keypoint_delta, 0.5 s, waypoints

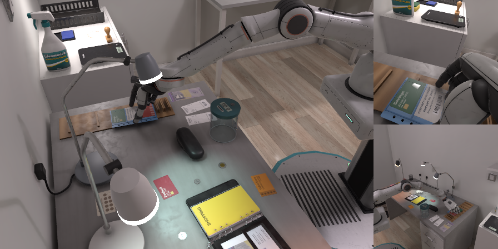R -217 776 974, -42 90 -12, -28 0 96, 62, tips 22 10 176, 21 124 178, 9 62 105, -14 57 94, -31 55 84. Base. Camera 809, 0 66 75, 100 1 0

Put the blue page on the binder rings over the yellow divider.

R500500500496500513504500487t500508500i500491500m500500500r500500499l501500500 B500500500
